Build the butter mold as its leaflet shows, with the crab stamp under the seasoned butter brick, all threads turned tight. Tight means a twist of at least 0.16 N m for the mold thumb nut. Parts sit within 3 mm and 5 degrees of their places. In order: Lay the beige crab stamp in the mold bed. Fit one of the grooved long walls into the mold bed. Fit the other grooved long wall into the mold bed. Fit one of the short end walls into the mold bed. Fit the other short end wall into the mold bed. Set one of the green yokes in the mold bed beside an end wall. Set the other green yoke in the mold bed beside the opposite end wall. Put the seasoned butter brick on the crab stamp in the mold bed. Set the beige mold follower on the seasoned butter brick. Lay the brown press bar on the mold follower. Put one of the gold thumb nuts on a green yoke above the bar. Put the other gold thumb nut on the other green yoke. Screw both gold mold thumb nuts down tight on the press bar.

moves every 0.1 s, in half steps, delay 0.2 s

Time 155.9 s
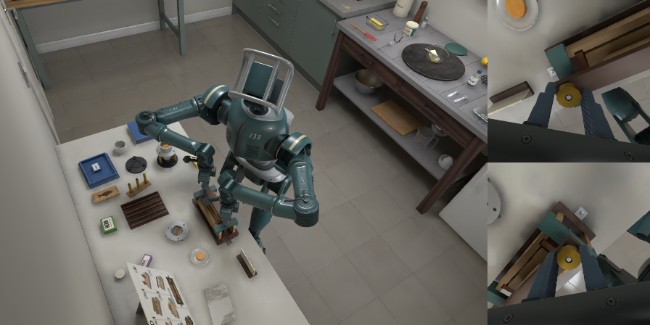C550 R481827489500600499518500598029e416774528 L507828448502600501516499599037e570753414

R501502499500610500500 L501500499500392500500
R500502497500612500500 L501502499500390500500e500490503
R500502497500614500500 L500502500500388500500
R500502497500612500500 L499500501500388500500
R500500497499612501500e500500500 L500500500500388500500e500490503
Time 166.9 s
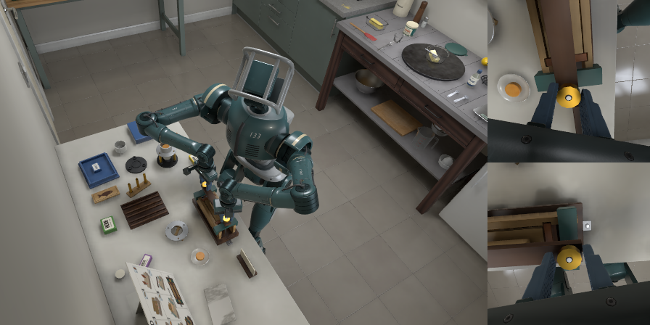C550 R481827489500600500429500571037e417775528 L507828448502600501600498506029e566740418

R500500500500388500500 L500500500500614500500e503512497
R500500500500390500500 L499500499500610500500
R499500501500390500500 L499500499500610500500
R500500500500388500500 L499500499500612500500e502508496
R500500500500396500481 L500500500500612500500
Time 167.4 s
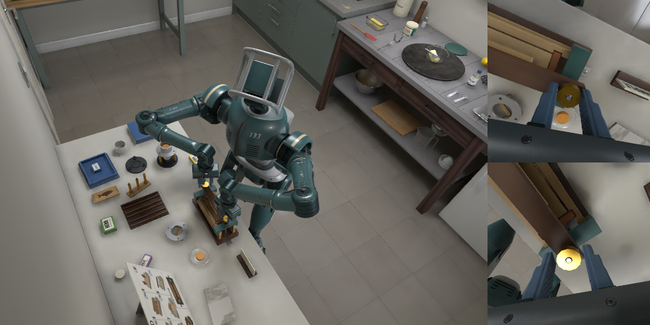C550 R481827489500600499403500476037e416773528 L507828448502600501556500417029e568743416

R500500500500432500500 L500500500500612500500
L500500500500612500500
L500500500500612500500e501506499
R499500499500508500500 L500500500501614499500
R499500499500546500500 L499500501501612499500
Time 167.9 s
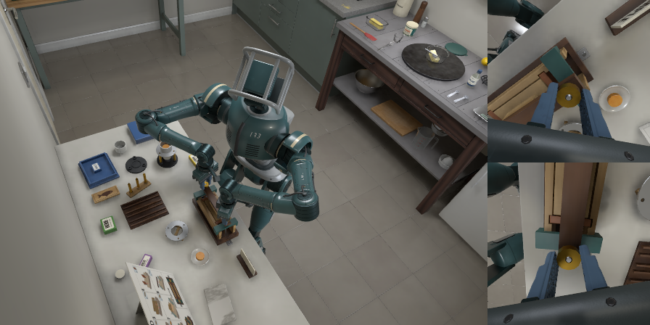C550 R481827489500600499434500425029e416772528 L507828448501600500458501409029e568746415

R499500499501588501500 L500502500500614500500e503506497
R500500500500608500500 L500502500500614500500
R500500500500612500500 L500500500501614499500
R500500500500612500500e501500499 L500500500501614499500
R500500500500604500500 L500500500501606501500
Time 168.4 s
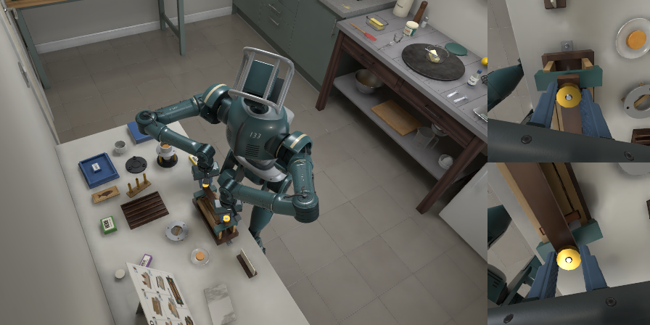C550 R481827489500600500402500479029e416773528 L507829448502600500401502490030e569748415

R500500500500568500500 L500500500500568500500
L500500500500526500500
R500500500500504500500 L500500500500506500500
hold
hold
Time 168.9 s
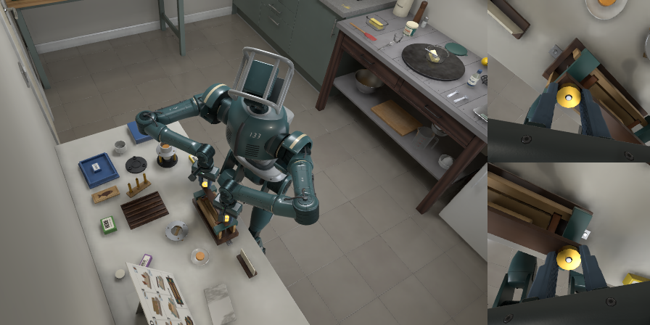C550 R481827489500600500408500538029e416774528 L507828448501600501412501548029e569750414

R500500500500546500500 L500500500500546500500e499496501
R500500500500592500500 L500500500500592500500
R500500500500610500500 L500500500500612500500
R500500500500612500500 L500500500500614500500e503506497
R500500500500612500500 L500502500500614500500
R500500500500604500500 L500502500500604500500
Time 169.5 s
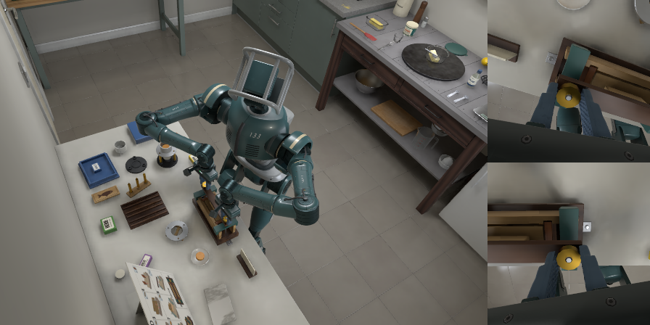C550 R481827489500600500440500580029e417775528 L507828448501600501449500586030e570751414

R500500500500566500500 L501500499500568500500
R500500500500524500500 L500500500500526500500
L500500500
hold
R500500500500508500500e501494499 L500500500500502500516
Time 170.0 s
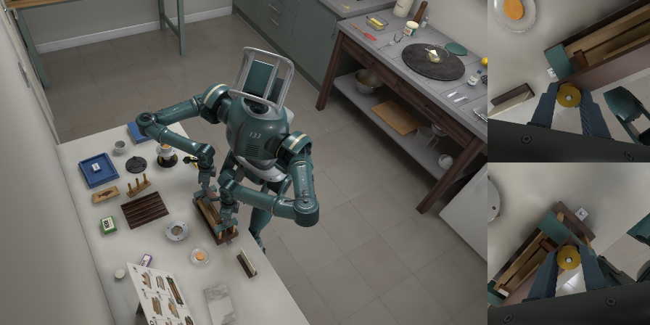C550 R481827489500600500506500600029e417776528 L507829448502600501517499599029e570753414

R500500500500546500500e501496499
R501500499500588500500
R501500499500608500500
R499500499500612500500 L500494500500498500500
R499500499500614500500 L501462499500488500500e508476506
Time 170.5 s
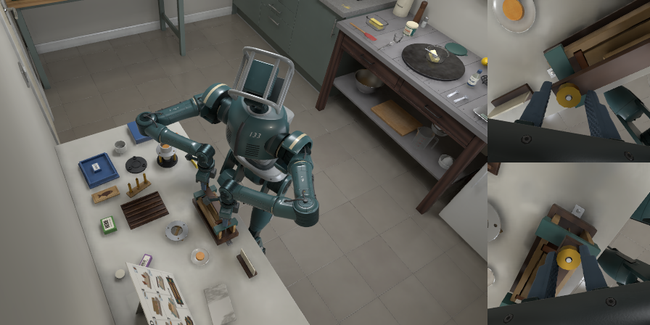C550 R481827489500600500538500593029e417776528 L507829448502600501518499598045e570752414

R500500500500612500500 L504430496500476500508e522462509
R500500500500614500500e500500500 L518424481500468500500e543468509
R500500500500614500500 L533438462501464501520e565482509
R500500500500614500500 L549460441501462501500e583498508
R500500500500606500500 L555480436500466500500e585510509
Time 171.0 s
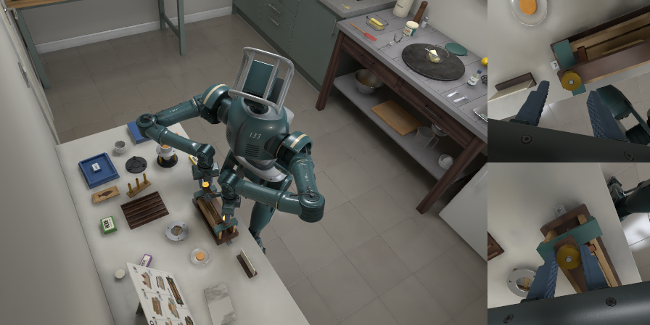C550 R481827489500600500599500516030e417778528 L508817446501600500503499600053e575747415

R500500500500568500500 L537494458500478500500
L515498484
hold
R500500500500502500500
hold
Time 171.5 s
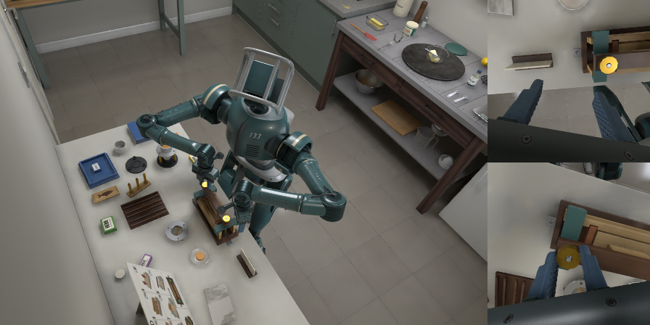C550 R481827489500600499585500448029e417779528 L518811435500600501479499598066e591748417

hold
R500500500500546500500 L525496469497484500514
R500500500500592500500 L549490441499470501500
R500500500500612500500 L540492455500478500500
R500500500500612500500
R501500499499612499500
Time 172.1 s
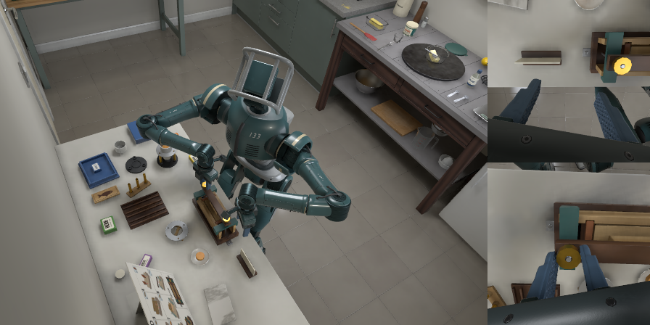C550 R481827489500600500564500423030e417779528 L523810429500600500468500595076e598750418

R500500500500606500500
R501500499500568500500
hold
hold
hold
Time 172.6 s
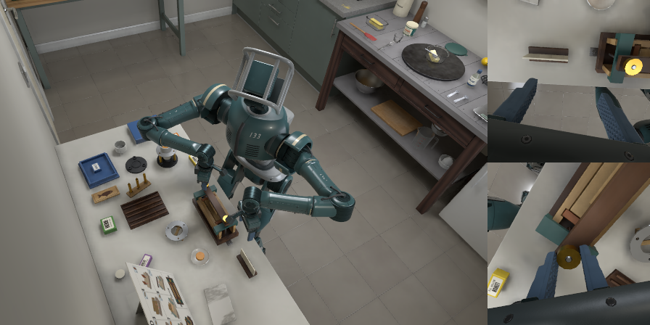C550 R481827489500600500480500402030e417782528 L525810427500600500466500594080e600751419

R499502499500502500516
hold
R500500500
hold
hold
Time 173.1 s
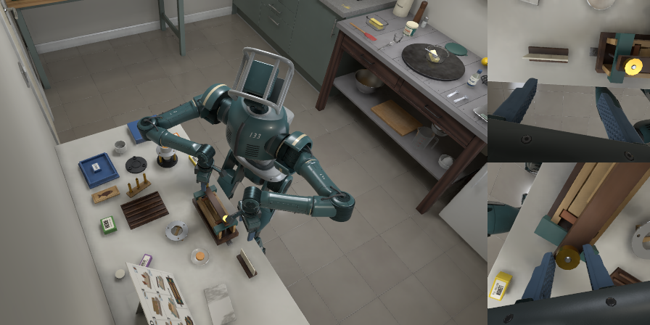C550 R481827489500600500477500403042e417782528 L525810427500600500466500594080e599751419

hold
R500496500
R500468500500494500500
R498438504500488500513e497454494
R491426517500480500500e490430509
R482432530500476500534e479432530
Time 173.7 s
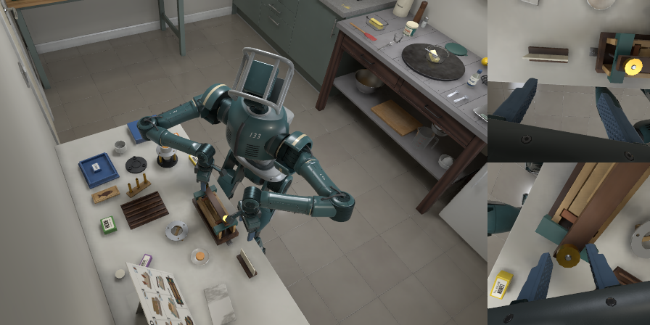C550 R481825489500600500478500402045e417781528 L525810427501600500466500594080e599751419

R472448547500472500500e475450553 Le500506500
R468468554501470499500e474460567 L500500500
R479484536501480499500e485472546
Re493486520
R500500500 Le501494501
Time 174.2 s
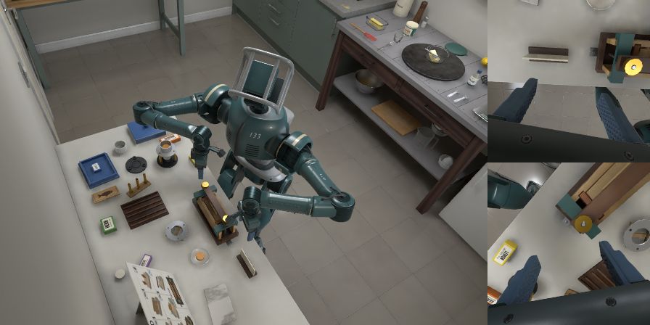C550 R475809498500600499501499400081e412765537 L525810427500600500466500594080e599751419

hold
hold
hold
hold
R500500500
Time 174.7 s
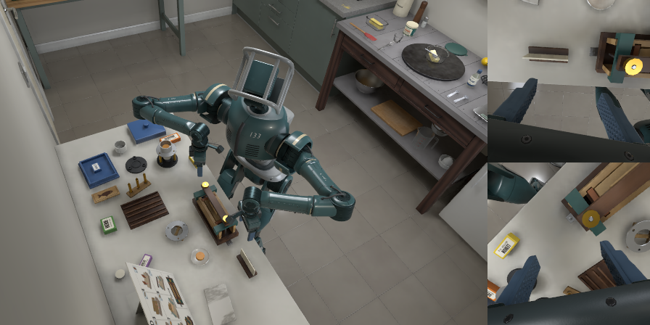C550 R475809500500600500505500400081e412763540 L525810427500600500466500594080e600750419

hold
hold
hold
hold
hold
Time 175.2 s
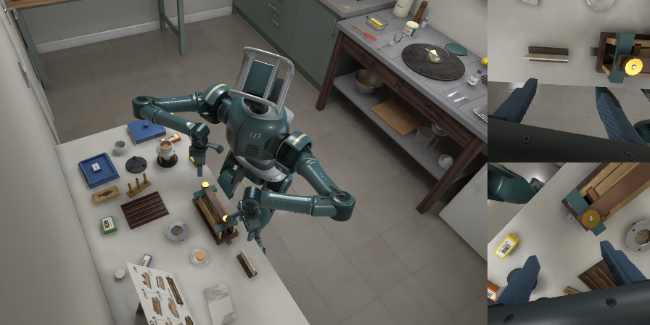C550 R475809500500600500504500400081e412763540 L525810427501600500466500594080e599750419

hold
hold
hold
hold
hold
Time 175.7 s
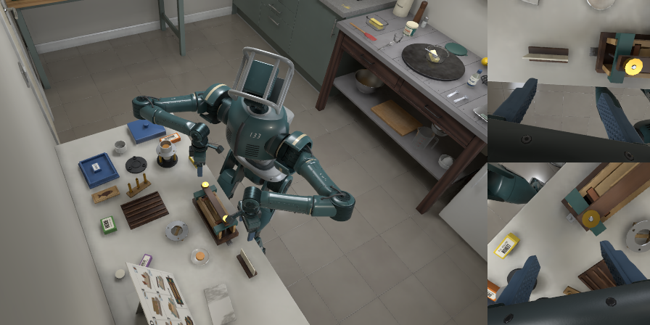C550 R475809500500600500504500400081e412763540 L525810427500600500466500594080e599750419

done
